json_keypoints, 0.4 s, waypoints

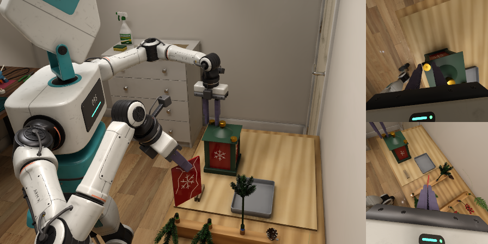R 441 -196 335, 43 34 -84, 63 -78 1, 2. L 513 296 186, 0 0 -100, 93 -37 0, 33. Base. Camera 524 -963 924, -9 86 -50, 100 6 -7
{"right": {"points": [389.9, -236.1, 435.9, 434.2, -187.0, 335.2, 448.0, -204.1, 335.3]}, "left": {"points": [513.1, 296.6, 306.5, 538.2, 286.7, 186.6, 488.5, 306.2, 186.4]}, "base": [0.0, 0.0, 0.000]}

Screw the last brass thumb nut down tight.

{"right": {"points": [390.2, -236.6, 436.5, 434.6, -187.9, 335.7, 447.2, -203.4, 335.7]}, "left": {"points": [512.8, 297.1, 307.0, 522.2, 293.0, 187.0, 503.5, 301.1, 187.0]}, "base": [0.1, 0.0, 0.001]}
